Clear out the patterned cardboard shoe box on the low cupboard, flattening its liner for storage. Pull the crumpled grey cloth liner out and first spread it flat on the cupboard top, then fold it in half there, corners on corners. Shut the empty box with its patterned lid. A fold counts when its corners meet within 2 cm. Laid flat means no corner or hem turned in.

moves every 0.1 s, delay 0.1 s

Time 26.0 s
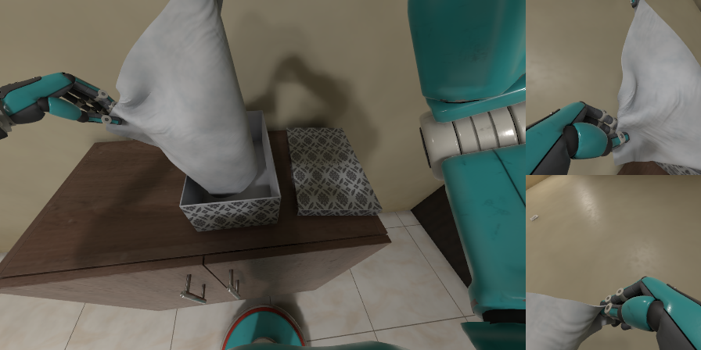C550 R487496311437565543460426554000t509529583i514534583m503530584r492528580l483530572e554526286 L446532306546579541483553417000t511473583i513462582m502467585r492472580l482470572e407536232 E494550

hold
hold
hold
hold
hold
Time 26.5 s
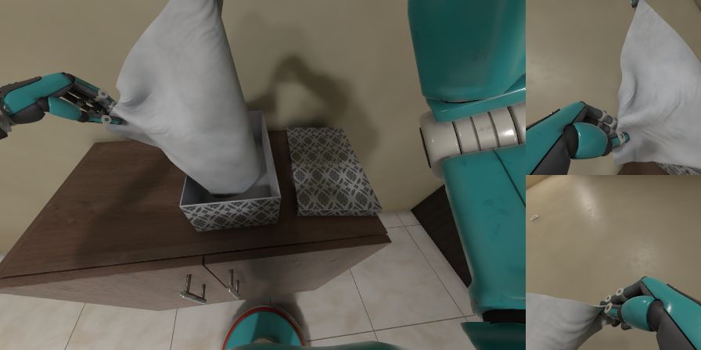C550 R487496311437565543460426554000t509529583i514534583m503530584r492528580l483530572e554526286 L446532306546579541483553417000t511473583i513462582m502467585r492472580l482470572e407536232 E494550

hold
hold
hold
hold
hold
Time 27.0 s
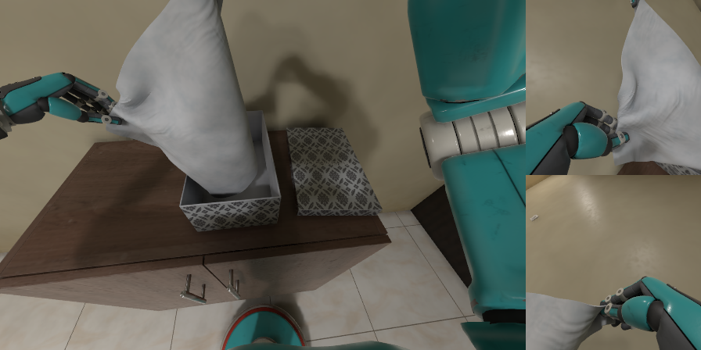C550 R487496311437565543460426554000t509529583i514534583m503530584r492528580l483530572e554526286 L446532306546579541483553417000t511473583i513462582m502467585r492472580l482470572e407536232 E494550

hold
hold
hold
hold
hold
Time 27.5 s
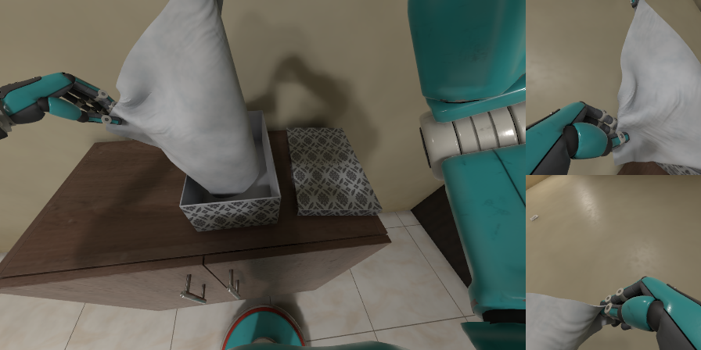C550 R487496311437565543460426554000t509529583i514534583m503530584r492528580l483530572e554526286 L446532306546579541483553417000t511473583i513462582m502467585r492472580l482470572e407536232 E494550

hold
hold
hold
hold
hold
hold
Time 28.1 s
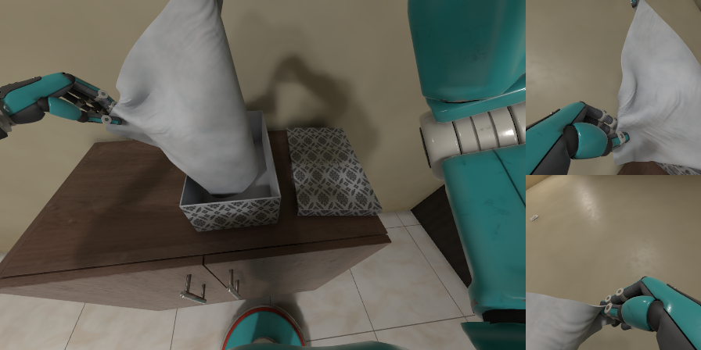C550 R487496311437565543460426554000t509529583i514534583m503530584r492528580l483530572e554526286 L446532306546579541483553417000t511473583i513462582m502467585r492472580l482470572e407536232 E494550

hold
hold
hold
hold
hold
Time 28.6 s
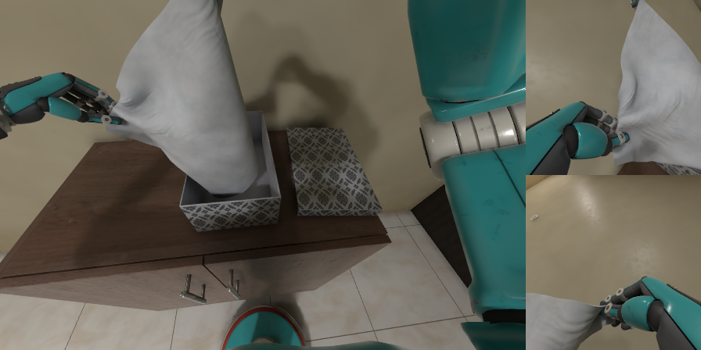C550 R487496311437565543460426554000t509529583i514534583m503530584r492528580l483530572e554526286 L446532306546579541483553417000t511473583i513462582m502467585r492472580l482470572e407536232 E494550

hold
hold
hold
hold
hold
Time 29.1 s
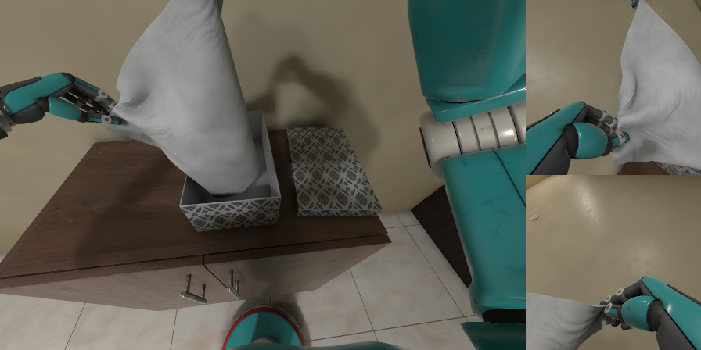C550 R487496311437565543460426554000t509529583i514534583m503530584r492528580l483530572e554526286 L446532306546579541483553417000t511473583i513462582m502467585r492472580l482470572e407536232 E494550

hold
hold
hold
hold
R484501496503498501500 L485504493496500495500i501507498m501509495l499499500
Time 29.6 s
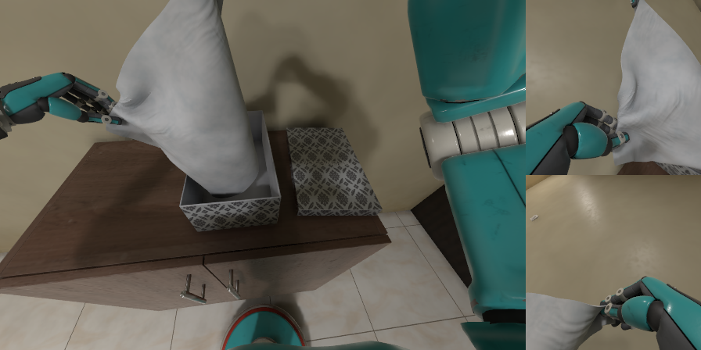C550 R487496311437565543460426554000t509529583i514534583m503530584r492528580l483530572e554526286 L446532306546579541483553417000t511473583i513462582m502467585r492472580l482470572e407536232 E494550

R466503493505496501500 L469509488491500491500t500490495i501502499m501502497r499494502l498496501
R457503492506495501500 L460510486489499490500t498505499i501492501m499488500r498485502l497484501e500464474
R457503492506495502500 L460508486490499489500t497516499i500486500m499484498r500479500l498477500
R458504493506495502500 L461508485491499489500t498519500i500486501m499482499l500480499
R459504493506494501500 L464509485491499489500t499514500i500492500r501489499l500489498
